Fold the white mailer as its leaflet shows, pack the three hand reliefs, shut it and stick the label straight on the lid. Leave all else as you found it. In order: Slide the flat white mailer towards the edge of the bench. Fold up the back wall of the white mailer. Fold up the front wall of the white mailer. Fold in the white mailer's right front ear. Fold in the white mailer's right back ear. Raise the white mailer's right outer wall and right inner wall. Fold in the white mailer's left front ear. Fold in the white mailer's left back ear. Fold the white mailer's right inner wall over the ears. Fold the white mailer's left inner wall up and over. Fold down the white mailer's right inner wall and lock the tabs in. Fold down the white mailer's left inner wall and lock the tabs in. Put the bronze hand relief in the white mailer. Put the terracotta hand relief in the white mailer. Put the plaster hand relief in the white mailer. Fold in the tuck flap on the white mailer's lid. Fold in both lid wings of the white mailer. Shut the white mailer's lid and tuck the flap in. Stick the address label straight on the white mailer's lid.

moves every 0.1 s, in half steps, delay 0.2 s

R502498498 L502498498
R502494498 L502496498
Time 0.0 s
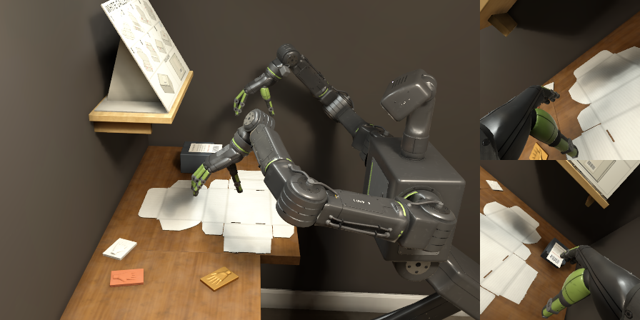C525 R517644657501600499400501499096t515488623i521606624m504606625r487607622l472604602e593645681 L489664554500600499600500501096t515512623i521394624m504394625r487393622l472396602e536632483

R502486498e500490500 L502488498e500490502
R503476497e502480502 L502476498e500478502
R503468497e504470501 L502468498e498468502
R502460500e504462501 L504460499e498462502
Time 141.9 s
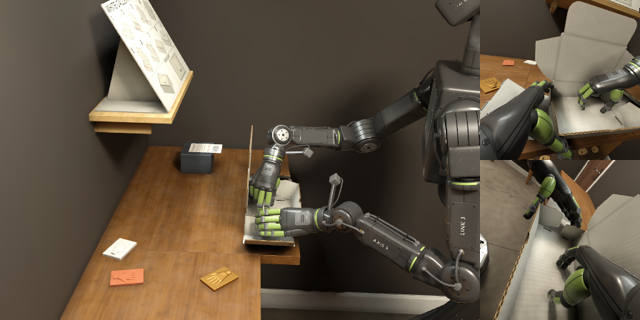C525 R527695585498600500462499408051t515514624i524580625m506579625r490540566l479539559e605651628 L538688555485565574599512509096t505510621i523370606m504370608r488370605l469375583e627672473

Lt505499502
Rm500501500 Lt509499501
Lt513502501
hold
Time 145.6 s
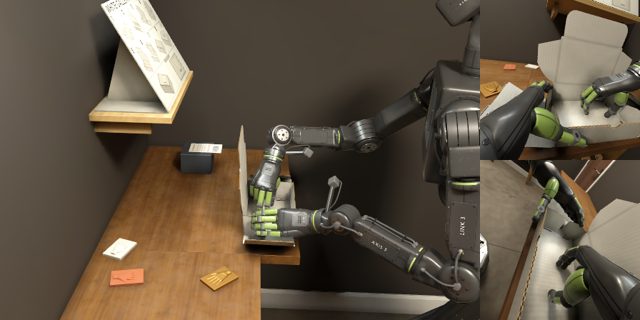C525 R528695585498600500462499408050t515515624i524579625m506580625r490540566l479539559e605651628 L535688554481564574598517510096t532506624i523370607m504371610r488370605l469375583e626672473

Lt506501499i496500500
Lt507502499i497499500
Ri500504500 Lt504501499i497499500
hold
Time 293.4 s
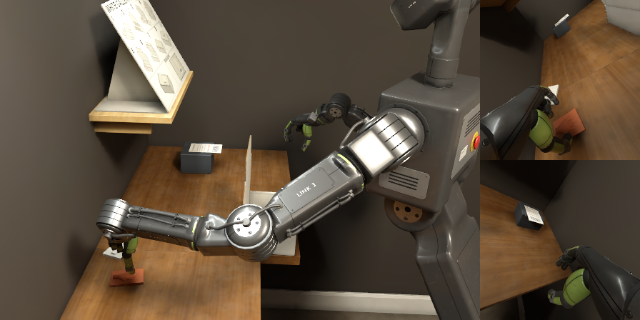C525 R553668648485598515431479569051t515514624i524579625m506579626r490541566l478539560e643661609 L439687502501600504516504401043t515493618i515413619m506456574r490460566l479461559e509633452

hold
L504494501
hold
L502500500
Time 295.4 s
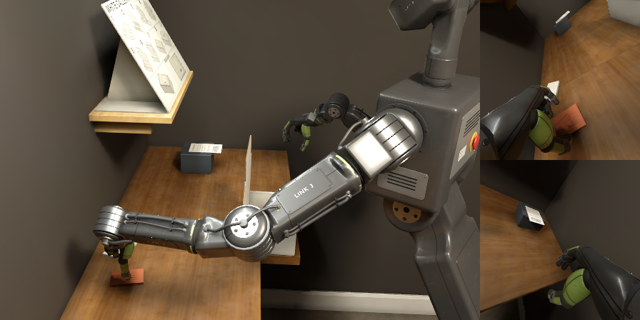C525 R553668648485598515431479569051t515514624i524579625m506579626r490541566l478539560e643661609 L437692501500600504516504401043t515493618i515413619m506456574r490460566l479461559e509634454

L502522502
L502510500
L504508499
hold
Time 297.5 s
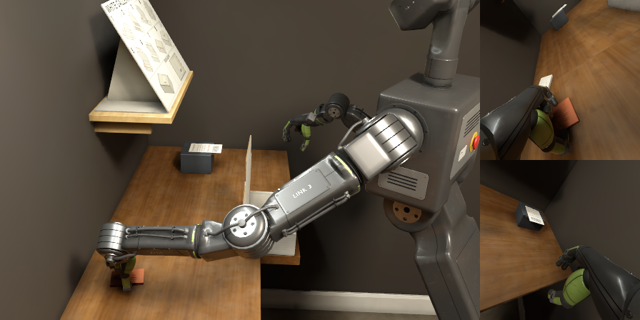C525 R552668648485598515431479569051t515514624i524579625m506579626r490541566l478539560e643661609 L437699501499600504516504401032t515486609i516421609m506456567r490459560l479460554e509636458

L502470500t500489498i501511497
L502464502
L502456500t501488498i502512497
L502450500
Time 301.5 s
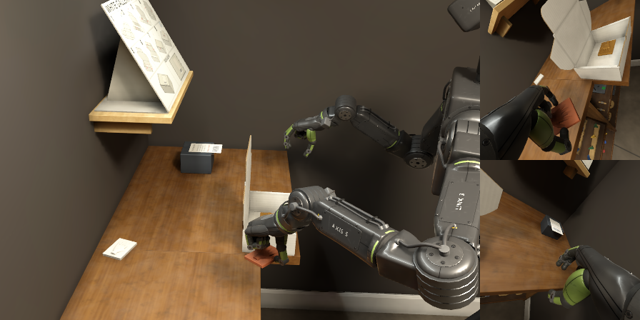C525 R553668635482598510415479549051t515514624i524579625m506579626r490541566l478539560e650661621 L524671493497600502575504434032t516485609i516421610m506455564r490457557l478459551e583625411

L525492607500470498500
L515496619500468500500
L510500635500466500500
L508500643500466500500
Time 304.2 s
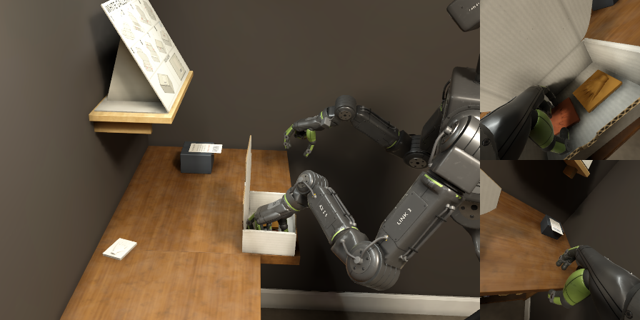C525 R553668635482598510415479549051t515514624i524579625m506579626r490541566l478539560e650661621 L525698547496600501597504477032t517485609i516421610m506455563r490457556l478459551e575662469

L502488500t499505508i500496508m500501503r500501502l501501502
L504480499t500504505i500495507m500501506r499501502l500501503
L508454498i499497503m500501507r500503504l501502504
L512426498t499502500m500500506r500503504l501501505
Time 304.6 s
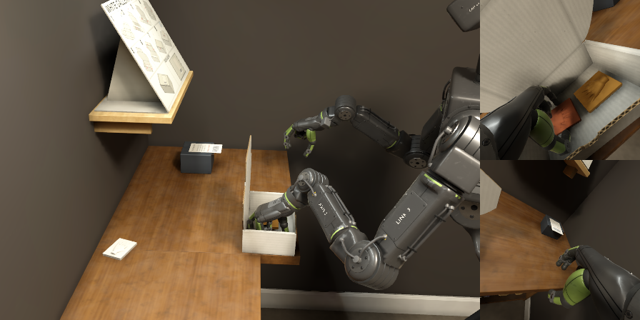C525 R553668635482598510415479549051t515514624i524579625m506579626r490541566l478539560e650661621 L525696548496600501597504477039t515490617i516416618m506456565r491457558l478459552e574662469

L516392497t499502500m500500504r500502504
L518378496m500500503l500500504e463474526
L514420497t500501501r500500502l500500502e471480518
L506470499r500500502
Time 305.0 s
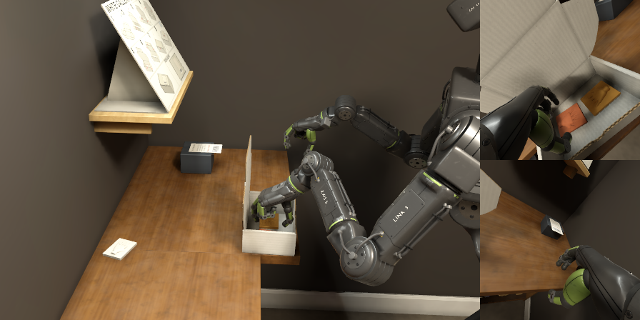C525 R553668635482598510415479549051t515514624i524579625m506579626r490541566l478539560e650661621 L528678547496600501597504477042t515492618i515414620m506457573r490461563l479461558e569658472

hold
Lr500499502
R502496500 L501498485
R505498505500502500500 L504494430
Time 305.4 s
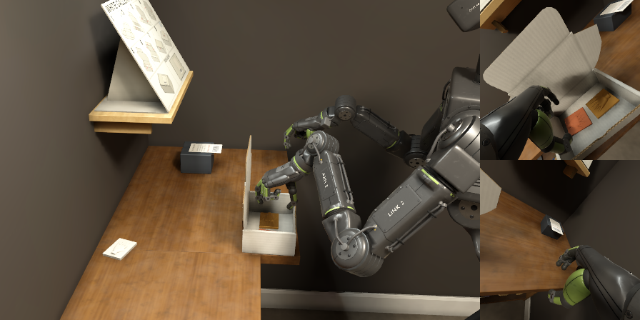C525 R553668635482598510415479549051t515514624i524579625m506579626r490541566l478539560e650661621 L529671547496600501597504477043t515493619i515414620m506457574r490461565l479461559e568657474

R509498512 L505492370500502500500
R511496512500502500500 L503492352502504502500
R509494512500504500500 L500494365e535464358
R509498514 L496496393500502500500
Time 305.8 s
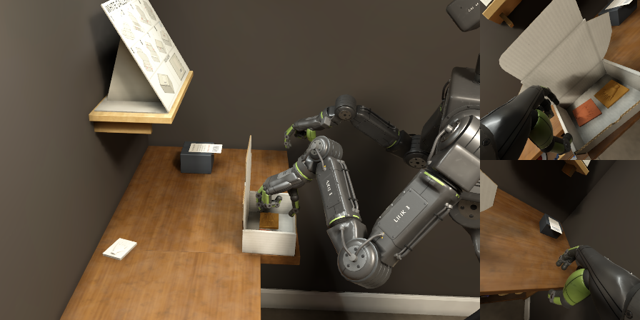C525 R554668638482598510416479550051t515514624i524579625m506579626r490541566l478539560e651661622 L529670529496600501597504476043t515493619i515414620m506457574r490460566l479461559e573656451

R510500518500504500500 L488498417498504498500
R510500520 L470504443
R510498518500502500500 L445508463500502500500
R510500516500504500500 L410518472
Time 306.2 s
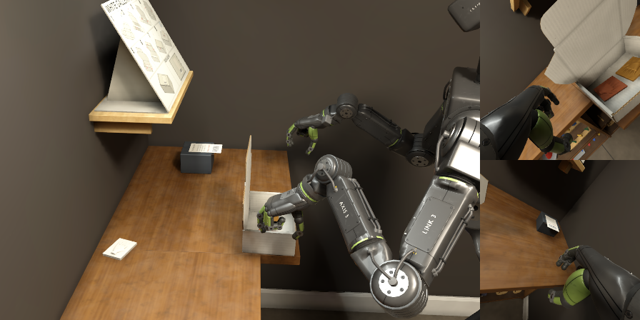C525 R556668641482598511417479552051t515514624i524579625m506579626r490541566l478539560e653660623 L528670506496600501596504473043t515493619i515414620m506457574r490460566l479461559e579647431

R510498516 L381524478500502500500
R510498516500504500500 L362528486
R510498516 L351532493500502502500
R510498516502502500500 L352532498500504502500
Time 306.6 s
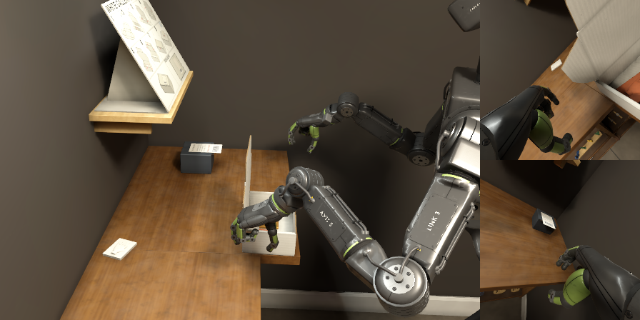C525 R558668645483598511418479554051t515514624i524579625m506579626r490541566l478539560e654660624 L505674500497600501596503472043t515493619i515414620m506457574r490460566l479461559e572645434

R512496516502504500500 L362530505
R512496516 L385524518501502504500
R510498516500502500500 L412520539501504504500
R512498516498504500500 L433516582498504502500
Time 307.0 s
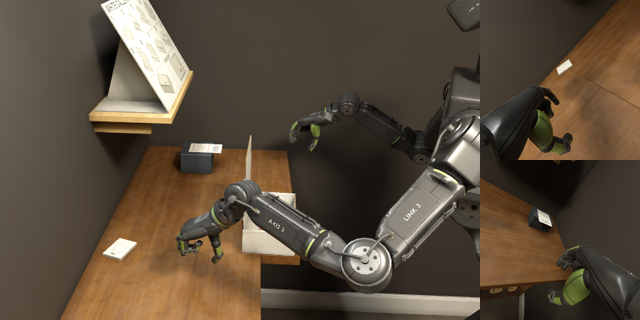C525 R559668648483598512420479556051t515514624i524579625m506579626r490541566l478539560e656659625 L473682500497600501595503470043t515493619i515414620m506457574r490460566l479461559e559643451

R512498516 L452512612498504502500
L477504583
R503498503 L494498530
R503496497
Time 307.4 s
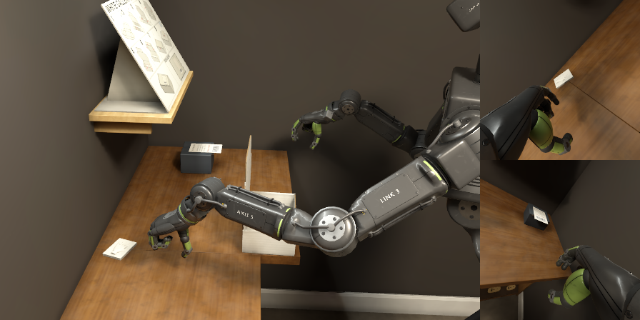C525 R561668652483598512421480558051t515514624i524579625m506579626r490541566l478539560e657659626 L459685517497600502594504467043t515493619i515414620m506457574r490460566l479461559e550638472

hold
hold
L502498502
L503498505
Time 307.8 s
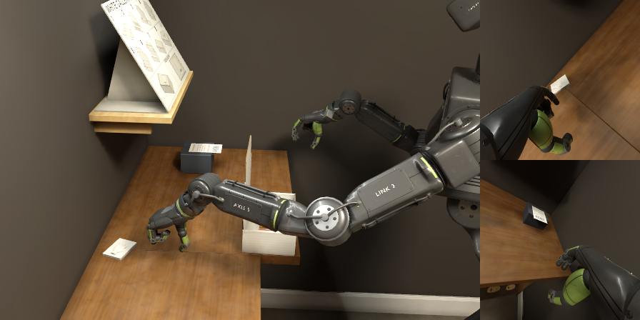C525 R561667652483598512421480558051t515514624i524579625m506579626r490541566l478539560e657659626 L459685518496600501594504467043t515493619i515414620m506457574r490460566l479461559e550638472

hold
hold
hold
hold
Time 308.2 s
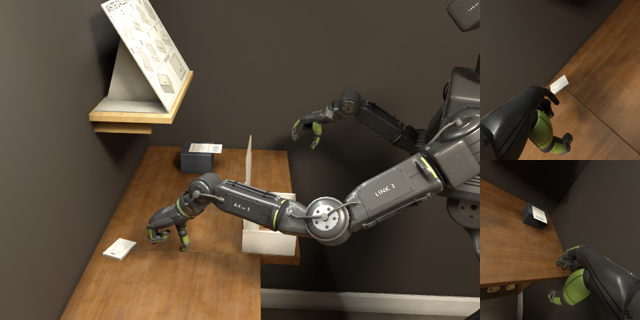C525 R561668652483598512421480558051t515514624i524579625m506579626r490541566l478539560e657659626 L459685519496600501594504467043t515493619i515414620m506457574r490460566l479461559e550638473

B503501499
B512503497
B524506495
B535508493
B542510491
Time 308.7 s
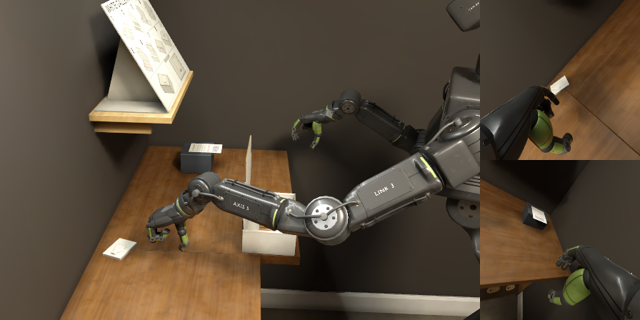C525 R560667653483598512421479558051t515514624i524579625m506579626r490541566l478539560e652659627 L457684520495600501594505467043t515493619i515414620m506457574r490460566l479461559e545638475

B546511490
B544511491
B537509492
B528507494
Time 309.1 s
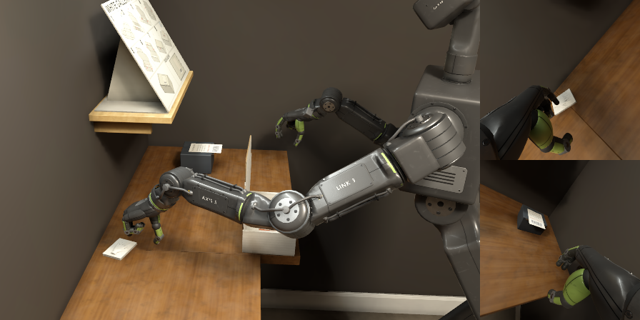C525 R542668659484598512423480560051t515514624i524579625m506579626r490541566l478539560e636659630 L436686529496600501593504464043t515493619i515414620m506457574r490460566l479461559e524638481

B517504496
hold
L508494498
hold
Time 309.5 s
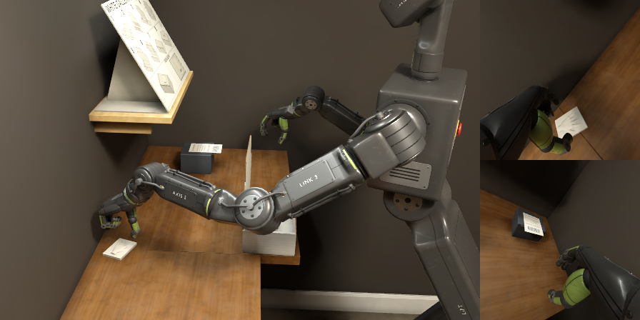C525 R534668662484598513424480561051t515514624i524579625m506579626r490541566l478539560e629659631 L425686534496600502593504463043t515493619i515414620m506457574r490460566l479461559e515638483

hold
hold
hold
hold
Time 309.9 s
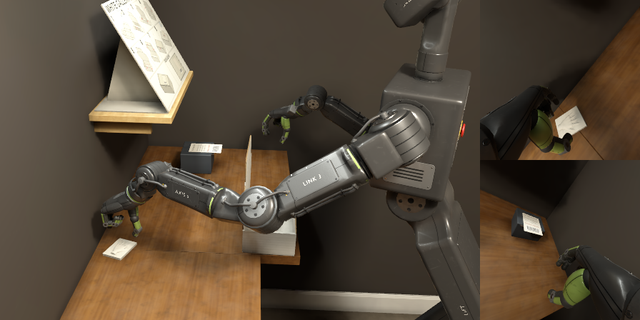C525 R535667662484598513424480561051t515514624i524579625m506579626r490541566l478539560e629659631 L426685534496600501593504463043t515493619i515414620m506457574r490460566l479461559e515638484

hold
hold
hold
L501514494
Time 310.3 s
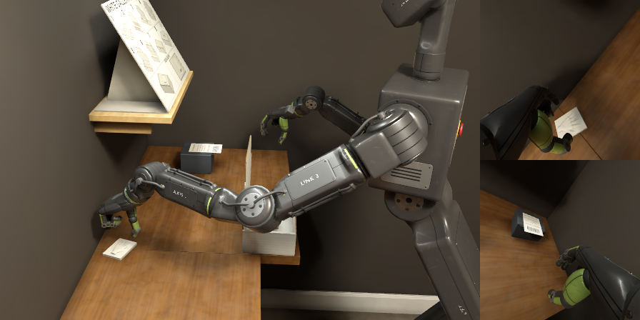C525 R535668662484598513424480561051t515514624i524579625m506579626r490541566l478539560e629659631 L426685534496600501593504463043t515493619i515414620m506457574r490460566l479461559e515638483

L498526492
L501520494
hold
hold
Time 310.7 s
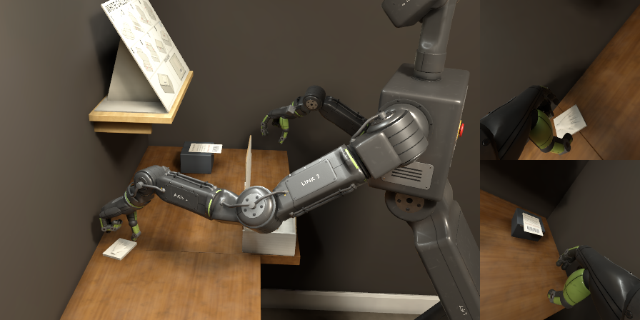C525 R535668662484598513424480561051t515514624i524579625m506579626r490541566l478539560e629659631 L426689533496600501593504463043t515493619i515414620m506457574r490460566l479461559e515638484

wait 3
L502498498
L501498496
hold
hold
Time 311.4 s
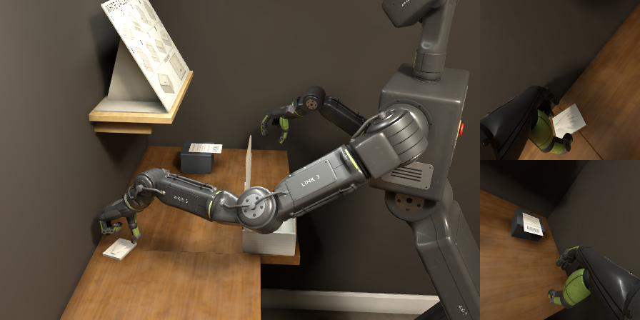C525 R535668662484598513424480561051t515514624i524579625m506579626r490541566l478539560e629659631 L426689533496600501593504463043t515493619i515414620m506457574r490460566l479461559e515639484

hold
L502520500
L502542498
L502538500
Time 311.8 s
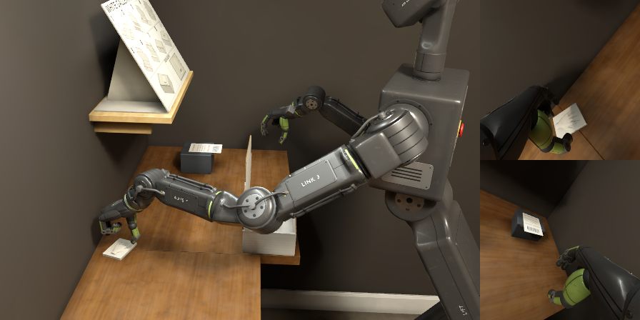C525 R535668662484598513424480561051t515514624i524579625m506579626r490541566l478539560e629659631 L425691532496600501593504463043t515493619i515414620m506457574r490460566l479461559e516639484

L502520500
L502510500
L503508497
L502510498
